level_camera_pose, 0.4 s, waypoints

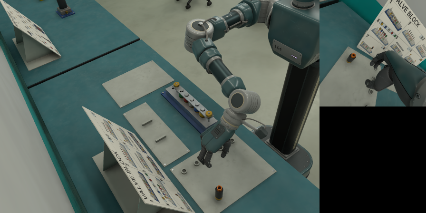R 98 819 548, 0 100 1, -89 1 -46, 44, tips 15 18 124, 23 77 125, 6 77 125, -10 41 66, -21 39 59. Base. Camera 1733, -8 71 70, 99 11 0
R524705387500600501411501454044t500500500i500500500m500500500r500500500l500500500 B500500500

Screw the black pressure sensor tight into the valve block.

R525708366501600500411501453044t500500499
